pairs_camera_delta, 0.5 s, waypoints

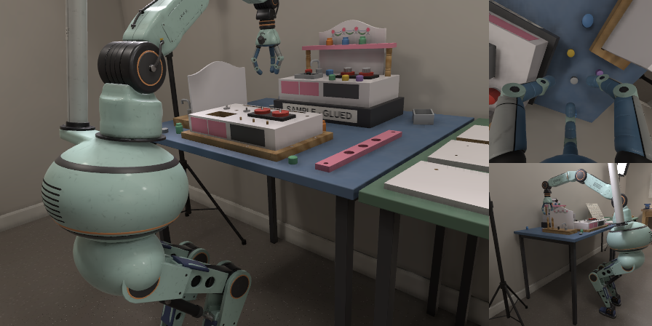R 96 -355 1439, 8 94 34, -66 -21 73, 55, tips 0 -35 146, 31 18 147, -31 18 147. Base. Camera 1060, -7 -94 -32

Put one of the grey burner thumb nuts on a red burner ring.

position x=+16 y=+72 z=+87 rotation rx=+1.0 ry=-0.4 rz=-0.5 grip=+1 thumb thumb_x=+0 thumb_y=+0 thumb_z=+0 index index_x=+0 index_y=+0 index_z=+0 middle middle_x=+0 middle_y=+1 middle_z=+0
